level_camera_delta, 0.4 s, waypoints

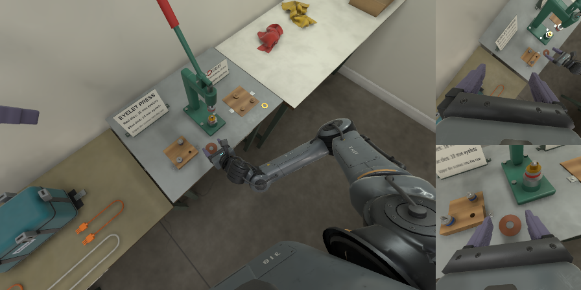R -25 705 266, -47 57 68, 82 0 57, 71. L -416 280 183, 13 91 40, 95 -1 -30, 94. Base. Camera 750, 0 93 36, 100 0 0

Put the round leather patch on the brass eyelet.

R499503502500500500500 L500500500 B500500500
